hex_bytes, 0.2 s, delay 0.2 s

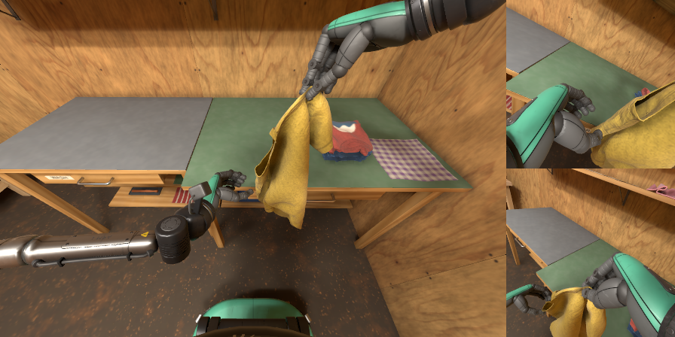R 100 124 299, -41 91 -3, -39 -15 91, 0, tips 17 41 124, 21 53 127, 3 47 125, -12 47 122, -28 49 109. L -21 374 281, 80 46 39, 44 0 -90, 35, tips 15 -23 124, 21 -73 125, 4 -74 125, -13 -75 122, -27 -77 109. Base. Head 0 40. Camera 1295, 0 74 68, 100 0 0

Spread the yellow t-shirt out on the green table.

800800800800800800FFF80080080080080080080080080080080080080080080080983F89083B8167DF9668028288038007E380D8007F2804800800800800800800800800800800800
